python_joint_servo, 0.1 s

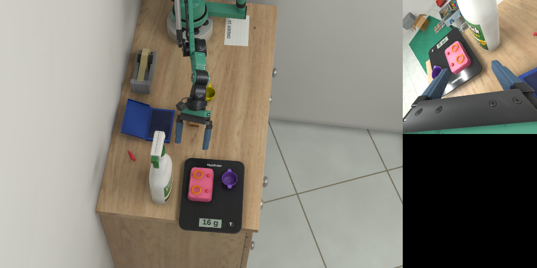R joints -13 36 146 -17 42 -135, 459 66 86, 76 -3 -64, -28 -91 -29, 76. Camera 1365 193 1698, -50 -6 -86, -12 99 1
arm.servo_j([-0.220, 0.626, 2.540, -0.297, 0.739, -2.357])
arm.gripper.move(0.076)

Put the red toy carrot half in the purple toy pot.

arm.servo_j([-0.195, 0.578, 2.530, -0.268, 0.789, -2.244])
